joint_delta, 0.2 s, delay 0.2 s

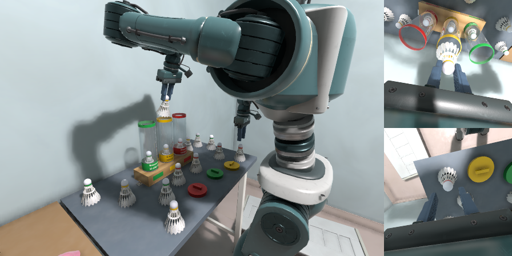R joints 57 83 -94 132 -119 65 -127, 267 -318 132, 0 2 -100, -4 100 2, 44. L joints 104 15 -97 91 -93 83 -103, 506 9 366, 29 1 -96, -2 100 1, 24. Torso joints 489. Base. Camera -77 565 461, 59 -76 -29, -79 -61 0

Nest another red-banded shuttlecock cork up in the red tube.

R459465479450455449515500 L488504490522485488521496
